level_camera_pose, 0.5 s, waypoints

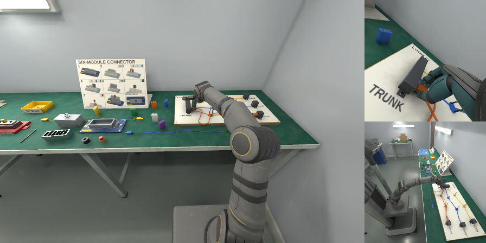R 69 431 611, -10 99 6, 8 -5 100, 12, tips 10 28 104, 18 51 105, 3 52 105. Base. Camera 475, 0 66 75, 100 0 0
R517608403490599506508495600012t500500500i500500500m500500500 B500500500

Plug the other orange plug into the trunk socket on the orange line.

R523608403486599504522499598022t499494500i500506500m500506500
